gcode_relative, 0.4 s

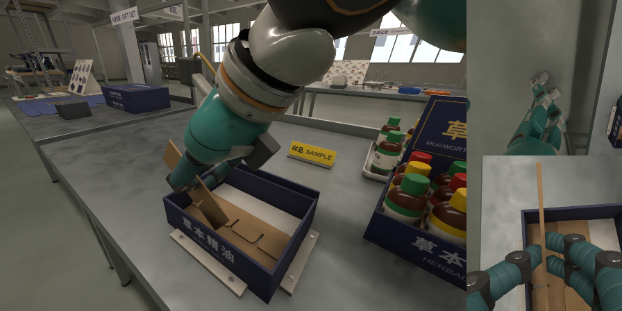R 406 78 107, 37 45 -81, 81 -58 5, 0, tips 0 -8 145, 12 6 147, -12 6 146. L 293 480 389, 0 0 -100, 83 -56 0, 126, tips 0 75 145, 12 -74 147, -12 -74 147. Base. Head 6 27. Camera 199 9 251, 89 9 -45, 10 -100 0

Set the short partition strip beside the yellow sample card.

T1 G91 G1 X-0.7 Y-3.5 Z-14.1
